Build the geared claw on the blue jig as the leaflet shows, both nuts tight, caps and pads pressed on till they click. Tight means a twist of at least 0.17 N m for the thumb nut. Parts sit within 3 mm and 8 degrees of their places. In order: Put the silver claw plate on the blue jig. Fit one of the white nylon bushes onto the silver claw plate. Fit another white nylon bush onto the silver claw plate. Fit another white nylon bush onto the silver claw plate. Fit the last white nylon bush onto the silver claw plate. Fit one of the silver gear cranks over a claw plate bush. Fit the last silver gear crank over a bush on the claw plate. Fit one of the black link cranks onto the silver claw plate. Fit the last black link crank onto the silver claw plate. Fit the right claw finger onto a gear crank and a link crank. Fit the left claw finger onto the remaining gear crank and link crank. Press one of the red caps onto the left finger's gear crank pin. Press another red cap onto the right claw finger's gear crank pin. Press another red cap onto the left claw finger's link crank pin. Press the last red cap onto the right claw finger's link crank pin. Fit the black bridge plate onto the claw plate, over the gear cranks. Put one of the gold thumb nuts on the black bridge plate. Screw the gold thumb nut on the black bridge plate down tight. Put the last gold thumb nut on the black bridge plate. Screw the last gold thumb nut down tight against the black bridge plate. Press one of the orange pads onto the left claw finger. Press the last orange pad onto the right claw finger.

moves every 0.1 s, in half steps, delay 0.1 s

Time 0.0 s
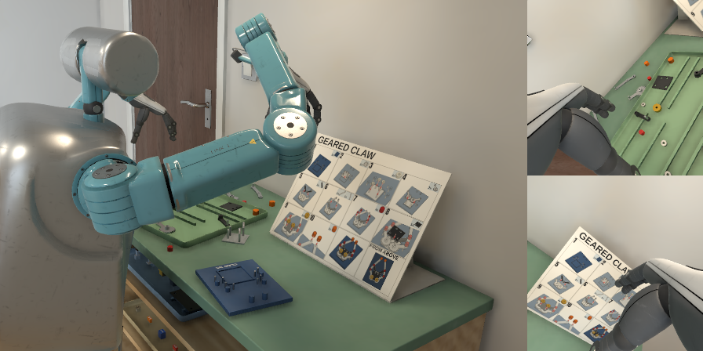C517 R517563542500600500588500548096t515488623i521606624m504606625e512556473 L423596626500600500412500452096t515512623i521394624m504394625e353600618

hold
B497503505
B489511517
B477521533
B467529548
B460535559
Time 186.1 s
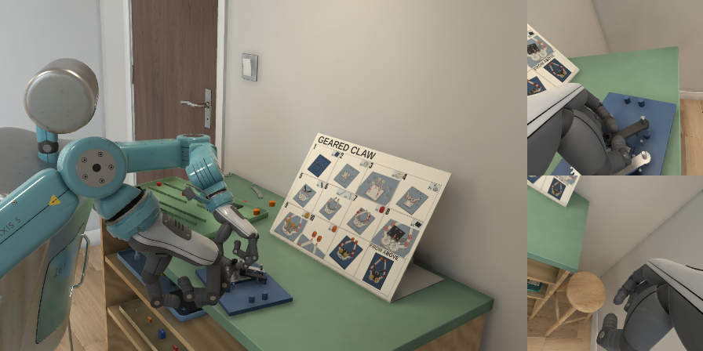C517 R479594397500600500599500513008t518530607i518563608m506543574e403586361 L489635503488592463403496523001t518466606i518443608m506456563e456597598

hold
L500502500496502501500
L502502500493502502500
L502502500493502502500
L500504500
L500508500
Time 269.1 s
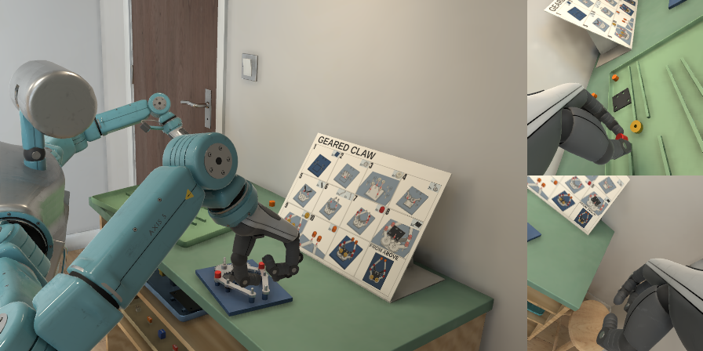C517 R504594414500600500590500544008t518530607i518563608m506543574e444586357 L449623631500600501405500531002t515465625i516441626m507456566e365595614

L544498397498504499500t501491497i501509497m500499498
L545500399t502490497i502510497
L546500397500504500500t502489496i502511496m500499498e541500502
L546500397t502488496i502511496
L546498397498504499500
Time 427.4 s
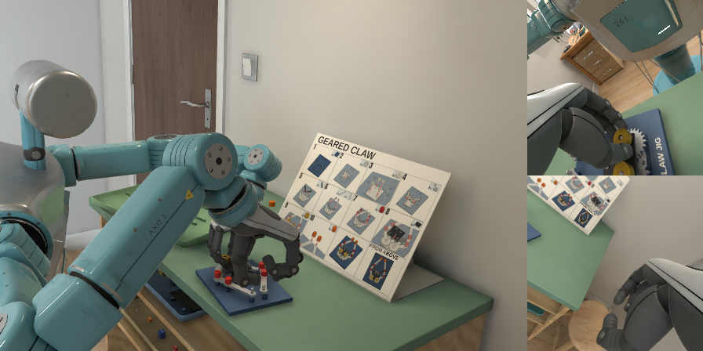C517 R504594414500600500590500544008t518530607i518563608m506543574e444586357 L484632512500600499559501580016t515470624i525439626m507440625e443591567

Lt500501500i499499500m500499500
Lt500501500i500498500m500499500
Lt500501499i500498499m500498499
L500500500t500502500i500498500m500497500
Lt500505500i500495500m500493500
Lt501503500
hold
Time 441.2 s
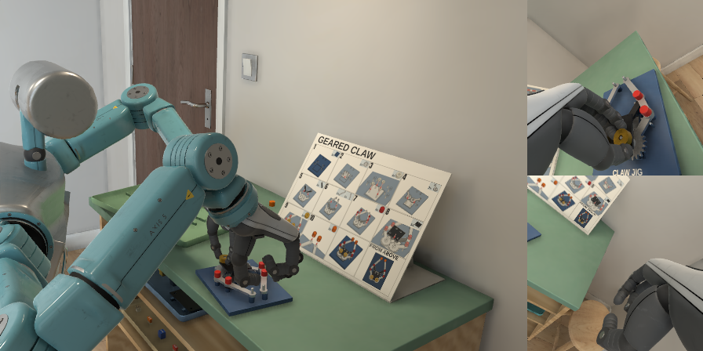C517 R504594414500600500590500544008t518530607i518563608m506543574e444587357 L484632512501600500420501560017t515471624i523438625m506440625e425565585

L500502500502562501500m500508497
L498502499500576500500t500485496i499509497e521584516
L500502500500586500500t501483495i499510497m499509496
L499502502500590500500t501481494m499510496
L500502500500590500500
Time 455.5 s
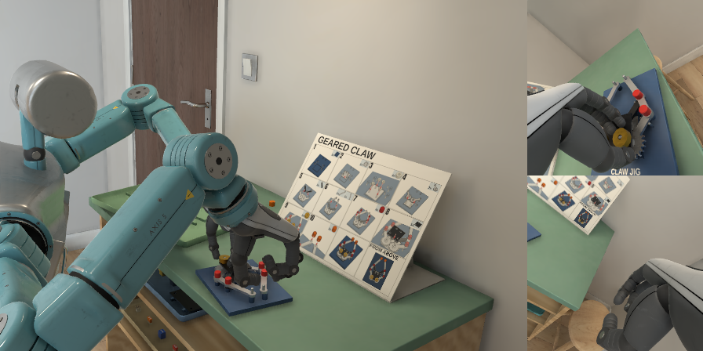C517 R504594414500600500590500544008t518530607i518563608m506543574e444586357 L484632512501600500417500556029t515475625i524431626m506431625e425564584

hold
hold
hold
L500498500
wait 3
Lt500494500i499505500m501504500
Li499506500
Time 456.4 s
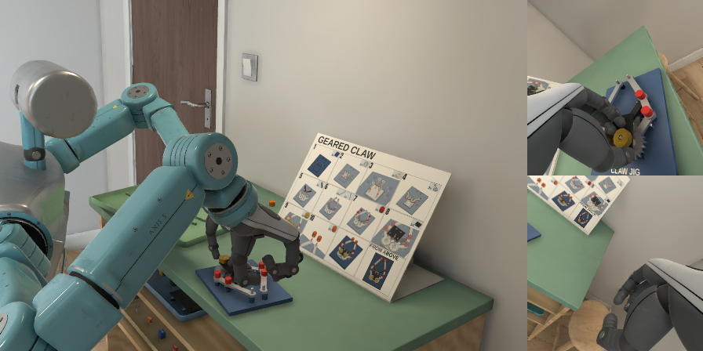C517 R504594414500600500590500544008t518530607i518563608m506543574e444586357 L484632512501600500414501551029t515475625i524431626m506431625e425564584

L498500499t500494500i500506500m500505500
Lt500500499i500506500m500505500
Lt500501500i500501500m500505500
Lm500505500
L500500500499504502500t501498500i500504499m500501500
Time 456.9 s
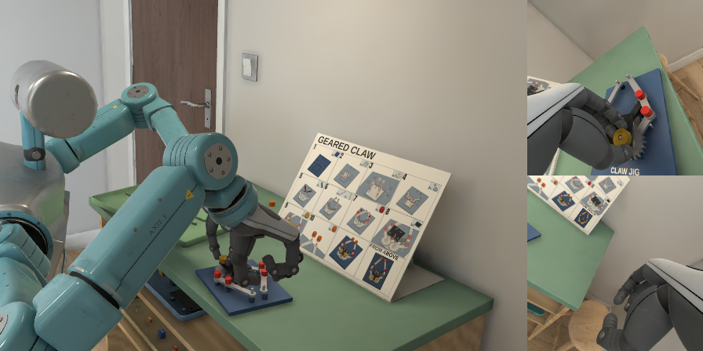C517 R504594414500600500590500544008t518530607i518563608m506543574e444586357 L484632512501600500414501551020t515472624i524437626m507437625e425564584

L500502500499512502500t501490497i499508498m500504498
L500502500500526500500t501487496i499509497m499505497
L500502500500546500500t501486496m499506497
L500500500500562500500t501486496i498509497e509562523
L500500500500574500500
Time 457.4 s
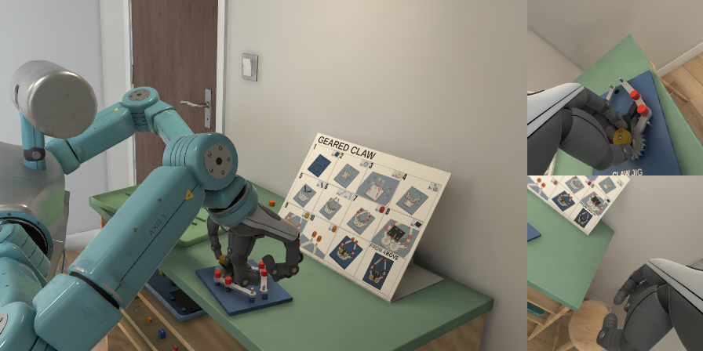C517 R504594414500600500590500544008t518530607i518563608m506543574e444586357 L484632512501600500425501567016t515471624i524439625m506439625e425568586

L499502502500584500500t502484495i498510497
L500502500501590498500t502482495i498511497m500507498
L500500500501592498500t502481494i498513496m500508497
L500500500500594500500
L500502500500594500500
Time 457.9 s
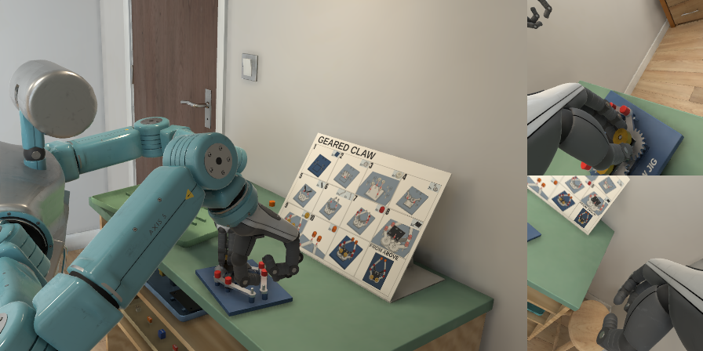C517 R504594414500600500590500544008t518530607i518563608m506543574e444586357 L484632512500600499482501598016t515470624i524438626m506440625e432586585

L500502500501594498500e548512421
L500500500501584498500
L500500500503552499500
hold
Lt501484495i498511496m500505497
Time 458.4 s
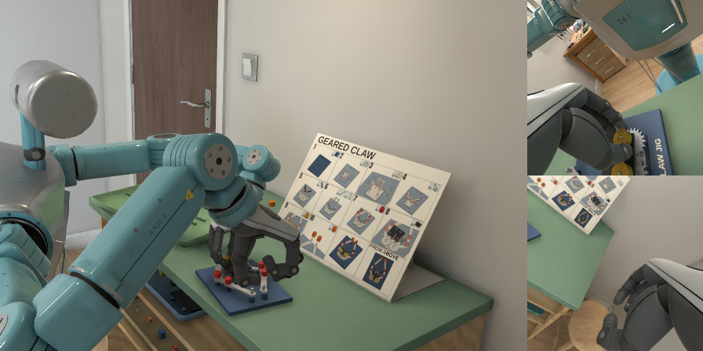C517 R504594414500600500590500544008t518530607i518563608m506543574e444586357 L484632511500600498559502581015t515470624i524439626m506440625e443590568

Lt501487496i498509497m500504498
L499500502500500500500
hold
Lt501490498i499507498m500503499
Lt500497500i500502500m500501500
Lt500501500i500499500m500499500
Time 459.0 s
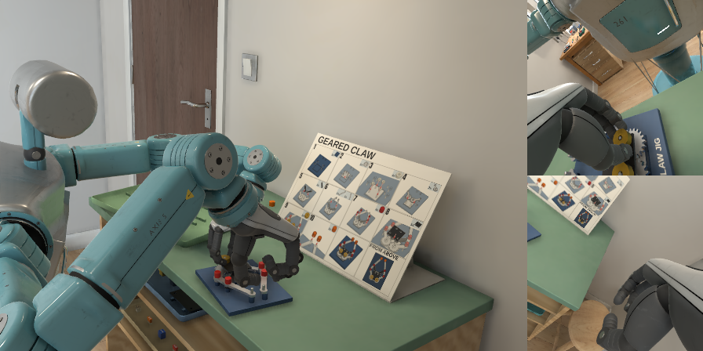C517 R504594414500600500590500544008t518530607i518563608m506543574e444586357 L484632512500600499560501580018t514471624i524438626m506439625e443590567

Lt500501500i500499500m500499500
Lt500502500i500498500m500498500
Lt500502500i500498500m500498500
Lt501505500i500493500m500494500
Lt501503500i500494499m500494500
Lt501501500i500496499
hold
L500498500500490500500
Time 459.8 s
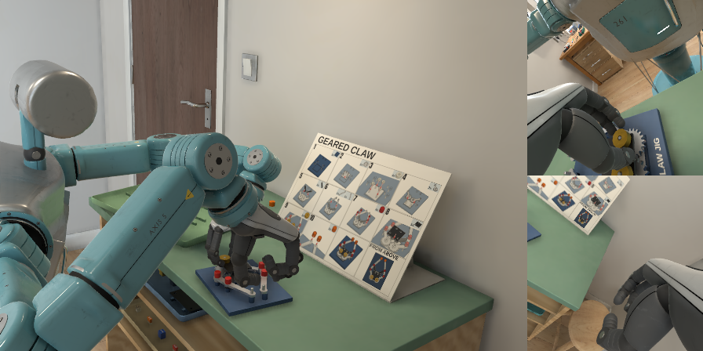C517 R504594414500600500590500544008t518530607i518563608m506543574e444586357 L484632512500600499560501580030t515476624i524431625m506432625e443590567

L500498500500450500500
L502498501501410498500e456486584
L499498502500390500500
L500498500498388499500e442460577
L499498497497396501500
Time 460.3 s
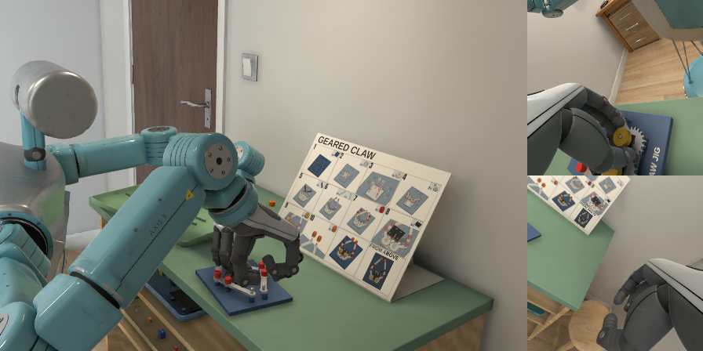C517 R504594414500600500590500544008t518530607i518563608m506543574e444587357 L484632512500600501510499599030t515476624i524431625m506431625e436588581

L498498499497404501500e457428530
L498502499498412499500
L500500500498420499500
L498500499498424499500
L500500500498442499500
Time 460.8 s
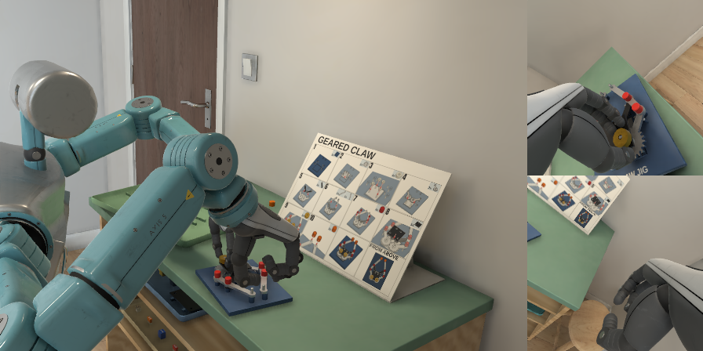C517 R504594414500600500590500544008t518530607i518563608m506543574e444587357 L484632512500600501432500574030t515476624i524431625m506431625e426571587

L500500500498472499500
hold
hold
hold
Lt500496500i500502500m500503500
Lt500494500i500504500m500504500
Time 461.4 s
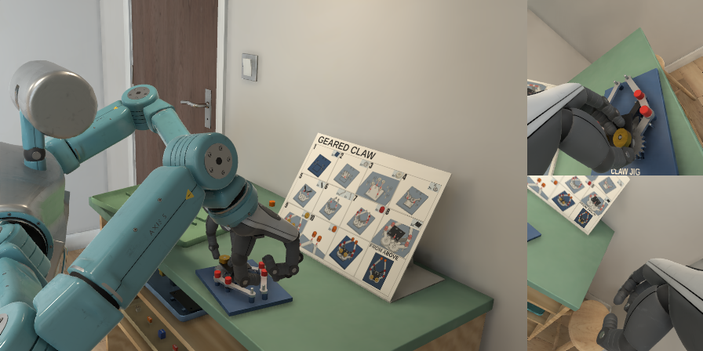C517 R504594414500600500590500544008t518530607i518563608m506543574e444587357 L484632512501600500416501554030t515476624i524431625m506431625e425565585

Lt500494500m500504500
Lt500495500i500504500m500504500
Lt500501500i500504500m500504500
Li500504500m500504500
Li500504500m501500500
